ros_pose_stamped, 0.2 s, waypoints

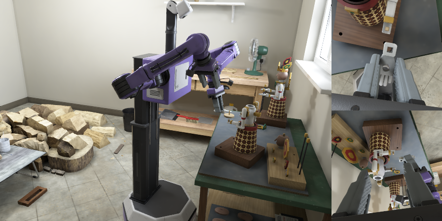R 403 -310 468, 17 49 -85, -98 17 -10, 50. L 392 -82 281, 30 -3 -95, -22 -97 -4, 23. Base. Camera 740 -1403 750, -42 84 -34, 89 46 3
right_pose: {position: {x: 0.4029, y: -0.3102, z: 0.4680}, orientation: {x: -0.629, y: 0.729, z: 0.135, w: 0.233}}
right_gripper: {position: 0.0500}
left_pose: {position: {x: 0.3915, y: -0.0816, z: 0.2810}, orientation: {x: -0.982, y: 0.113, z: -0.151, w: 0.002}}
left_gripper: {position: 0.0228}
base: {forward: 0.0000, left: 0.0000, turn_left: 0.000}

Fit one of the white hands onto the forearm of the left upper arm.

right_pose: {position: {x: 0.4034, y: -0.3087, z: 0.4684}, orientation: {x: -0.629, y: 0.729, z: 0.135, w: 0.233}}
left_pose: {position: {x: 0.4246, y: -0.0802, z: 0.2590}, orientation: {x: -0.981, y: 0.119, z: -0.156, w: 0.001}}
left_gripper: {position: 0.0002}
base: {forward: 0.0000, left: 0.0000, turn_left: 0.001}
